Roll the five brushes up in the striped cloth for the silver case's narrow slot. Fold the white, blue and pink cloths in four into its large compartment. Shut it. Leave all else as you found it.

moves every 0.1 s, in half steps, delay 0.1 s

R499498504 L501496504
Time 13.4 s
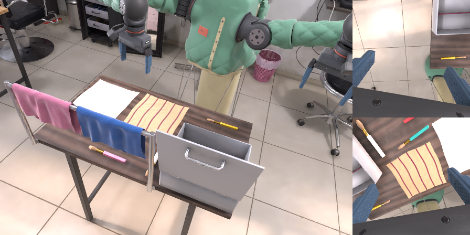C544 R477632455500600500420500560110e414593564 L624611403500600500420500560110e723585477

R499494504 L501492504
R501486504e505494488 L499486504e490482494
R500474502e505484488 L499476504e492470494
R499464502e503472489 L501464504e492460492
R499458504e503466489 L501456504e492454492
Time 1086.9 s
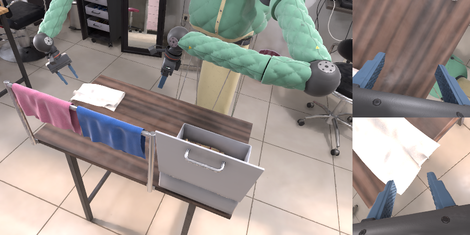C544 R387707522549586487425534443050e393601638 L505664479475597508510495599080e633605421

R492504508507520478500 L609472466502488491500e602468511
R492506508507520478500 L607474466500490492500
R491506506509520477500 L605476465500490494500
R493506506509520477500 L603478465500488494500
R495504503507520478500 L600480464500486494500
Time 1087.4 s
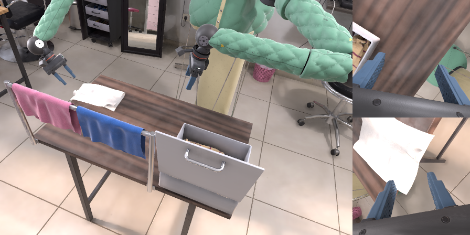C544 R384709524563576483425553461050e394606637 L533656470480598506499493600080e663597426

R497508505507520478500 L598480463501486496500
R499508502507522478500 L597480461499486496500e598472543
R500508502507520480500 L594482464496486499500e597470547
R500508502509518477500 L593482460496484501500
R504510501511516477500 L594484457496484501500
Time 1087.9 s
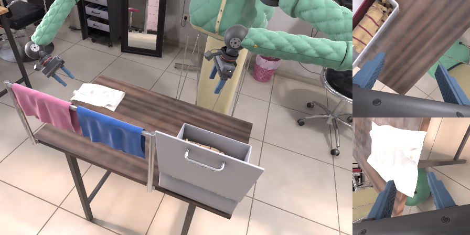C544 R383711525573564475431569477050e395612636 L556652461483598504487494599080e692589438

R504510501513514478500 L590484458496484501500
R506512499515510478500e514544465 L587486461496484501500
R506514500513508480500e514554465 L579488463498486499500
R506516500512506481500e519558470 L572490465498488499500
R504514501512506482500e517550471 L564492467496488501500
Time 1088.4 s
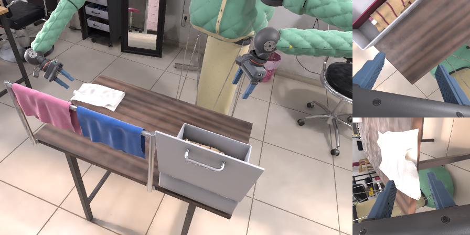C544 R384715525582550472446584495050e397621631 L581648450482598498472497596080e717583457

R506514500511506485500e518548473 L559492471496490501500
R506510500509506487500e514544474 L554492476498490500500
R507510502509504487500e517538477 L548494477498492500500
R506508500508504490500e512534474 L542496479498494500500
R506508499506504490500e512530474 L535496483498494500500
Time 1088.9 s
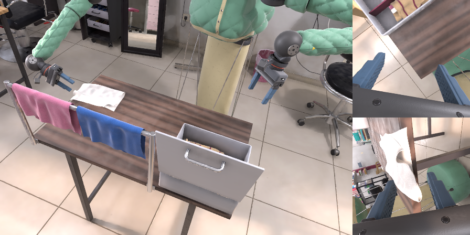C544 R385719525587541473459591506050e401631628 L596647442482598494463499593080e730579471

R502506501504504493500e508524475 L528496489
R502504501503502495500 L522496490498496499500
L513496495
L504498501500498500500
R502498500500500500500
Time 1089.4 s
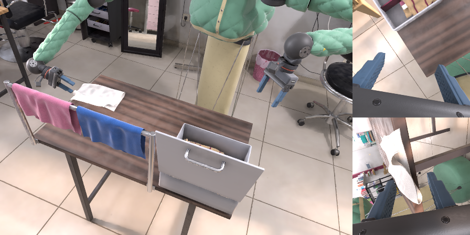C544 R385721524588537472464593511050e402635626 L603646438482598492460501592080e734578476

L500498502
hold
hold
R501496504 L500498502
R499498504 L499498502
hold
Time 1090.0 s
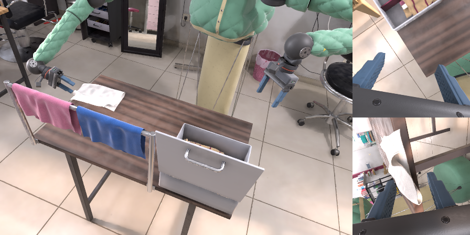C544 R385721524588537472464593511050e402635626 L603647438482598492459500591080e734578476

L500498502
hold
hold
R510500499
R521502495
R529504493
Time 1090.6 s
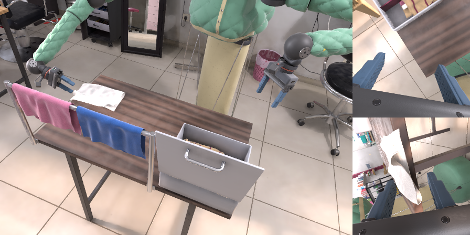C544 R386721524588537472464593511050e403635626 L603647438482598492459500591080e734578476

R533504492
R535502491
R532500490e510524499
R525498494
R520498497
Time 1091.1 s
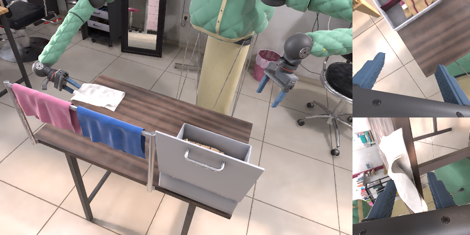C544 R394722521588538472464593511050e403637629 L603647438482598492459500591080e734578476

R510496498
hold
hold
hold
R500496502500500500497
hold
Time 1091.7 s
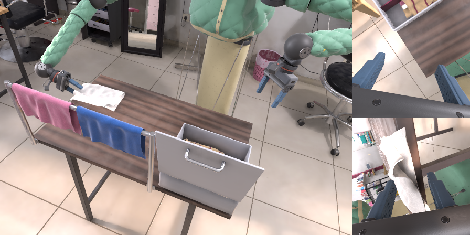C544 R397722521588537472464593511050e404638630 L603647438482598492459500591080e734578476

hold
R500498502500500500497
hold
R500498502500500500497
hold
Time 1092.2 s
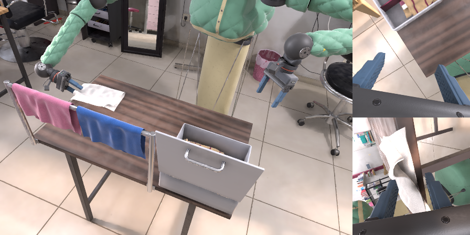C544 R397722521588537472464593511041e404638630 L603647438482598492459500591080e734578476

R500498502500500500497
hold
R502496501500500500497
hold
R500498502500500500497
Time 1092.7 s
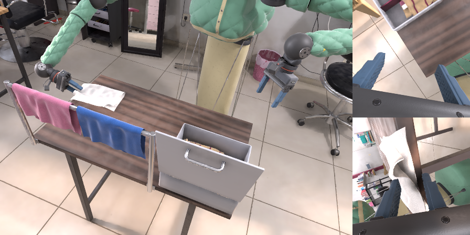C544 R397722520588537472464593511035e404638630 L603647438482598492459500591080e734578476

hold
R500498502500500500497
hold
R500496502498500500497
hold
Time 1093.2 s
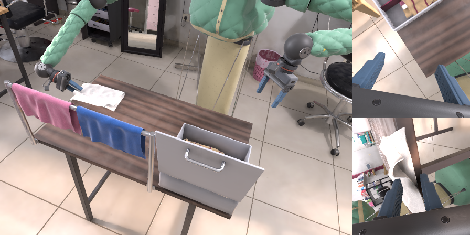C544 R397722521588537472464593511026e404638630 L603647438482598492459500591080e734578476

R500498502500500500497
hold
R500498502500500500497
hold
R500496502500500500497
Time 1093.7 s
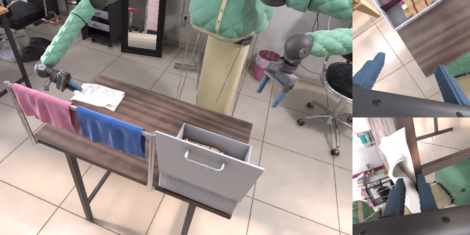C544 R396723521588537472464593511020e404638630 L603647438482598492459500591080e734578476

hold
R500498502500500500497
hold
R502498501500500500497
hold
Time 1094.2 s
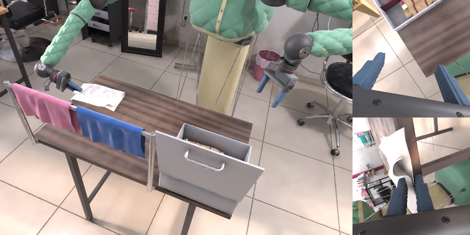C544 R396722521588537472464593511011e404638630 L603647438482598492459500591080e734578476

R500498502500500500497
hold
R501500504500500500497
hold
hold
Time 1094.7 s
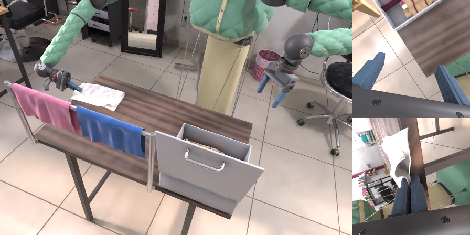C544 R397721520589537472465593511003e404638630 L603647438482598492459500591080e734578476

R499506502
hold
R499506504500500502507
hold
hold
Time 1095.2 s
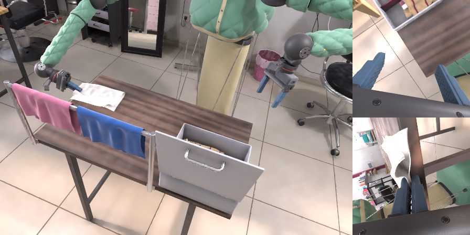C544 R397722520589536472466593510004e404638630 L603647438482598492459500591080e734578476

hold
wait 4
R501492504
R501480504
R499468502
R499460502501500504500
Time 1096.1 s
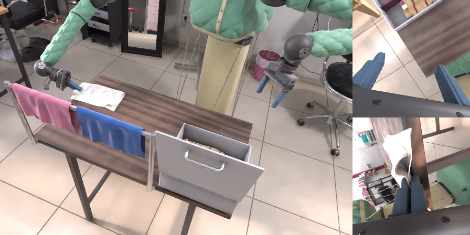C544 R397720521589537472465593511003e404637631 L602647438482598492459500591080e734578476

R500456502502500510500
R502456501503500514500
R504454501505500519500e486460516
R508456498507500521500e486456516
R509452496508502523500e486456518
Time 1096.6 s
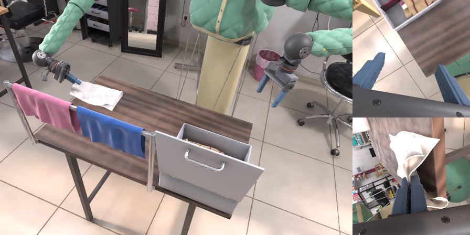C544 R397709520584548474454588514003e401629638 L603647438482598492459500591080e734578476

R514452497508502525500e486458518
R516450496506500525500e486456512
R517448494507500527500e487458507
R517448494508500525500 L500498502
R519446493510502524500
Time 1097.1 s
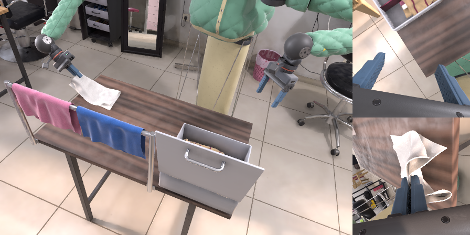C544 R401696518570568477435573520003e397616645 L603647438482598492459500591080e734578476

R522446488508502525500
R523442486509502527500
R528438480508502525500
R530438480508502525500
R533438477508502525500
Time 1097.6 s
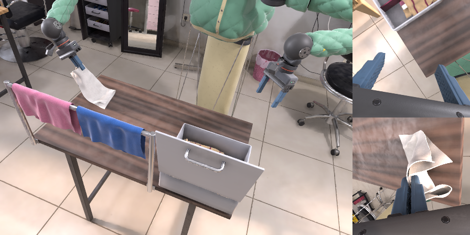C544 R407682514552584482421555527003e395606647 L602647438482598492459500591080e734578476

R535442475510502524500e490472461
R536444472510502524500e490472453
R538446472508502525500e491474449
R538452472508502525500
R538456472507502521500
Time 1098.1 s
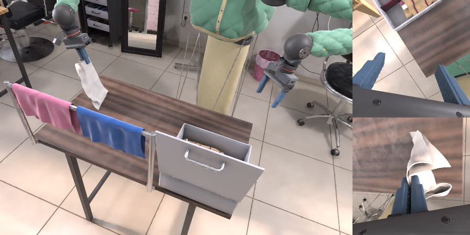C544 R416667507531594488411533533003e393598640 L602647438482598492459500591080e734578476

R541456467506502517500
R542458464505500513500
R544462464504500509500
R546464461502500510500
R545466459502500510500e501486430
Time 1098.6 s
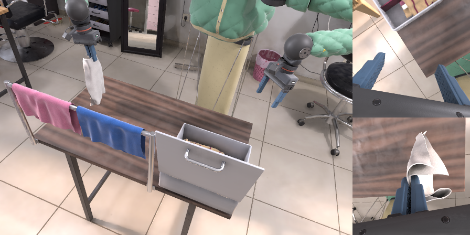C544 R428657497518598493408519535003e392594626 L603647438482598492459500591080e734578476

R547466457504500509500e503486423
R547468457504500509500e505486422
R545472458502500510500e507488424
R542474456502500508500e511490421
R539476459502500508500
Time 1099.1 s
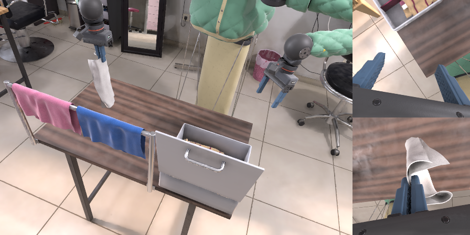C544 R440650485509600496407510535003e392590608 L603647438482598492459500591080e734578476

R536480464502500508500
R535484468501500506500
R531486469501500506500
R528488472501500506500
R525490477
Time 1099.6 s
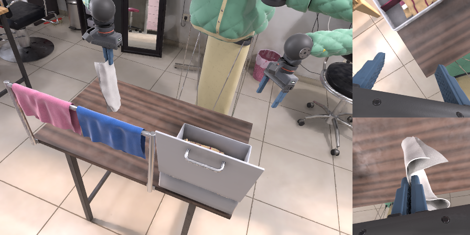C544 R449645475503600498407503535003e395588593 L603647438482598492459500591080e734578476

R520492480501500504500
R515492486e512492460
R514492488500500502500
R507494496
hold
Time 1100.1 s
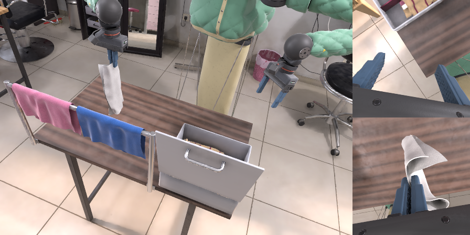C544 R454644470500600499407500536003e398586585 L603647438482598492459500591080e734578476

hold
hold
hold
hold
hold
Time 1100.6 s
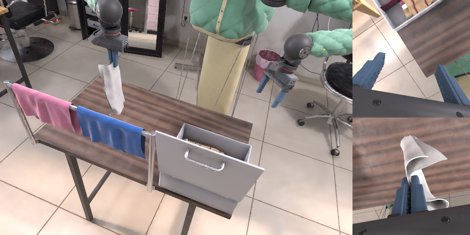C544 R454644470500600499407501536003e398586584 L603647438482598492459500591080e734578476

hold
hold
hold
hold
hold
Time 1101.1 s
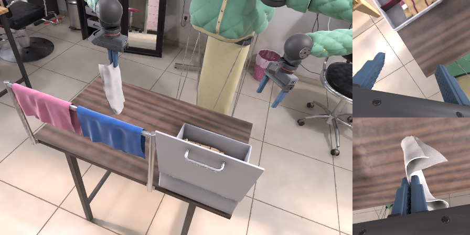C544 R454644470500600499407501536003e398586584 L603647438482598492459500591080e734578476

hold
hold
hold
hold
hold
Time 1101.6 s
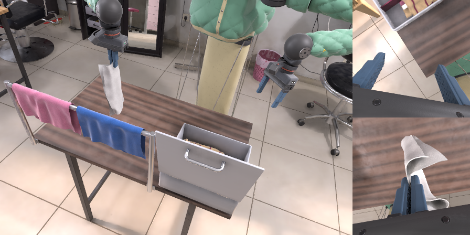C544 R454644470500600499407501536003e398586584 L603647438482598492459500591080e734578476

hold
R507494494
R515490486
R521488478
R524488473
R527486468
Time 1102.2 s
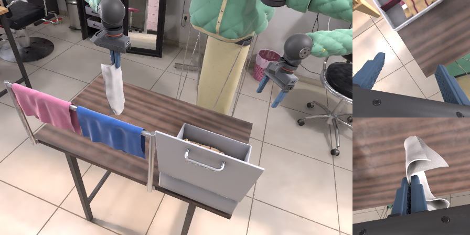C544 R458643466500600499407501536003e399586580 L603647438482598492459500591080e734578476

R532484465
R538482461
R544480456e532488430
R548480453e536488429 Le491502488
R551478448
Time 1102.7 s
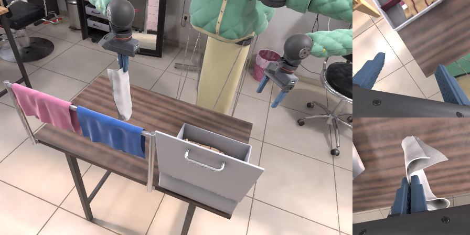C544 R467639455500600500407500536003e405584568 L603647438482598492459500591080e734578476

R553480447
R555486449
R555482449
R554482451e550492427
R557484450
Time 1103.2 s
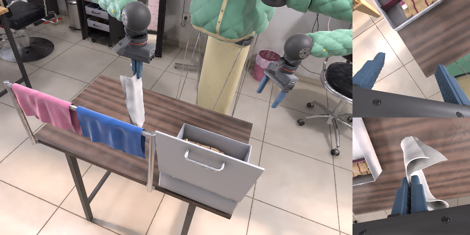C544 R482635440500600500407500536003e414582551 L603647438482598492459500591080e734578476

R557486450
R558490452
R557490450
R558492452e560496435
R560494452
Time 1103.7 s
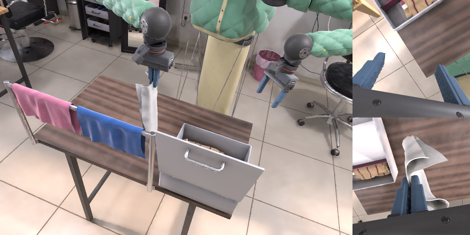C544 R497633426500600500407500536003e427581535 L603647438482598492459500591080e734577476

R560492452
R560492452
R562494451
R562494451e579498437
R560494454e576494443
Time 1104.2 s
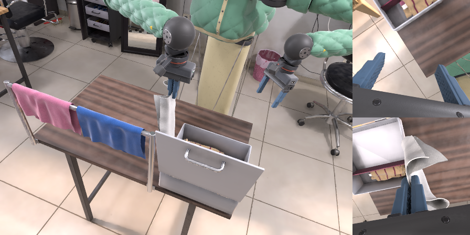C544 R514632413500600500407500536003e442580521 L603647438482598492459500591080e734578476

R563492455
R564496459
R564496461
R565496465
R570498466e589502452
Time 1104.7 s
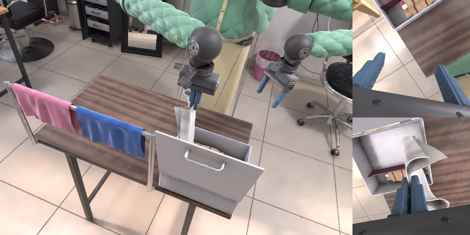C544 R529632402500600500407500536003e460579509 L603647438482598492459500591080e733578476

R572506465e595502453
R574514467
R571522471
R562524476
R547526482
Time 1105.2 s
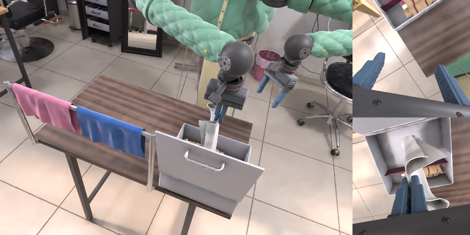C544 R550636391500600500407500536003e479580500 L603647438482598492459500591080e733578476

R532526488
R519528495
R514532498
R508534500e539522490
R506534500e537518491
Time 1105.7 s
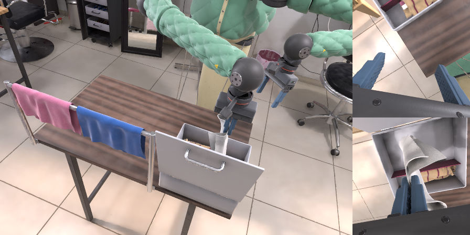C544 R557644388500600499407500536003e489585497 L602647438482598492459500591080e733578475

R505530503e533522492
R503530503
R501524504
R501518504
hold
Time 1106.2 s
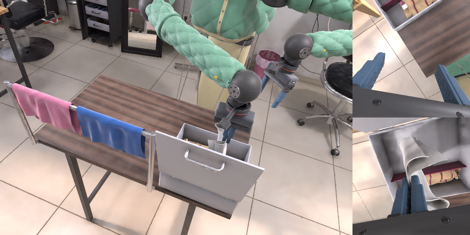C544 R558652388500600500407500536003e491590497 L603647438482598492459500591080e733578475

hold
hold
hold
hold
R499496504
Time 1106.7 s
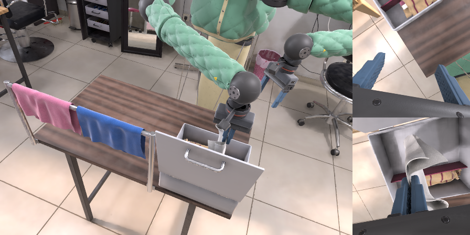C544 R558654388500600499407501536003e491590497 L603647438482598492459500591080e733578475

hold
hold
R499496504
hold
hold
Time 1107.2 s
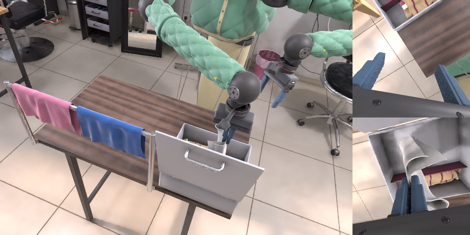C544 R558654388500600499407501536003e491590497 L603647438482598492459500591080e733578475

hold
hold
hold
hold
hold
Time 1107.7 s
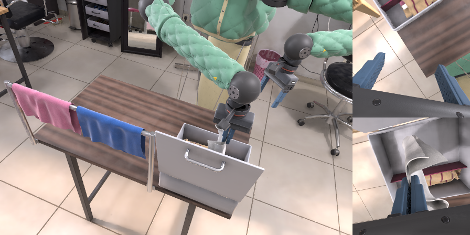C544 R558654388500600499407501536003e491590497 L603647438482598492459500591080e733578475

hold
hold
hold
hold
hold
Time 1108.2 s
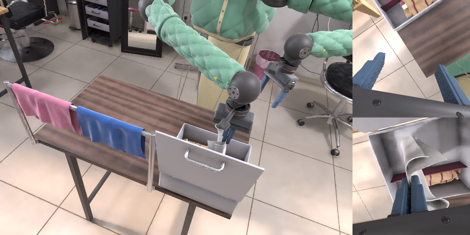C544 R558654388500600499407501536003e491590497 L603647438482598492459500591080e733578475

hold
hold
R499498504
R496506507500500498500
R492516510499500496500
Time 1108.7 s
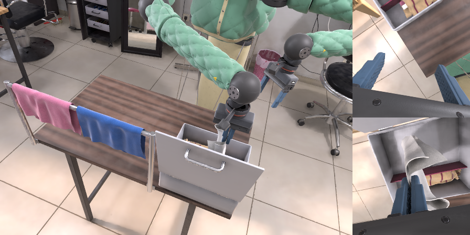C544 R558654388500600499407501536003e490590497 L603647438482598492459500591080e733578475

R487526514498500492500
R481532515496500491500
R473536517495500489500
R466536519496500491500e474534513
R460532521498500490500e471528516
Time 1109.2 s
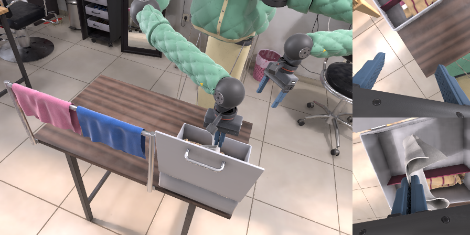C544 R553663391508600497407509535003e482597500 L603647438482598492459500591080e733578475

R456528522498500492500
R452530523499500494500
R454532522
R455532520500500498500
R455536520
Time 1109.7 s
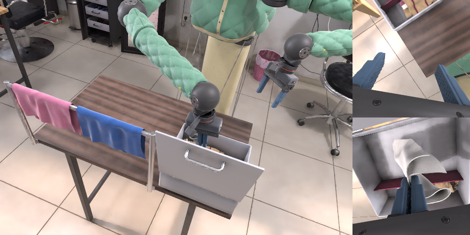C544 R541672395513599495407514535003e469604507 L603647438482598492459500591080e733578476

R455538520
R457538519e488520511
R459538519501500506500
R457540519503500512500
R465536517505500511500
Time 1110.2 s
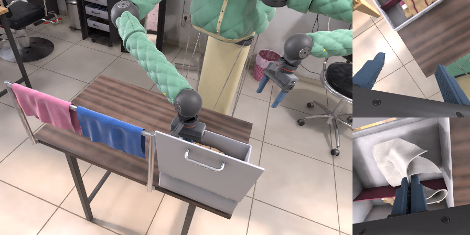C544 R530683400511599496407512535003e462608512 L603647438482598492459500591080e733578476

R467534517505500511500
R472530513503500512500
R476524512502500510500
R482516511
R487510507501500504500
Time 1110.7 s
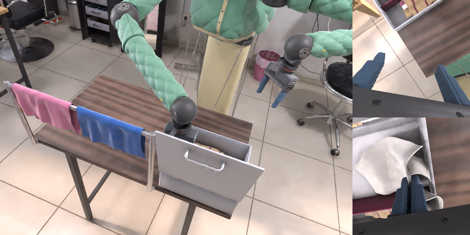C544 R522692403502600499407502535003e461611513 L603647438482598492459500591080e733578476

R493504506
hold
R499496502
hold
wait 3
R506502500501500504500
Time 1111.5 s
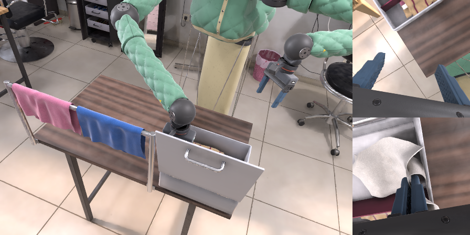C544 R521693403500600500406500535003e461611513 L603647438482598492459500591080e733578476

R514506498502500510500
R522510496505500513500
R525512494506500515500
R527512493506500515500e575500464
R527510493504500516500
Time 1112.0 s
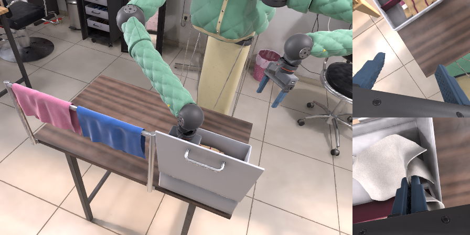C544 R524696402493600502407493535003e469611509 L603647438482598492459500591080e733578476

R529510493504500516500
R531512494506500515500
R531514494505500511500
R530514495502500508500
R518508499
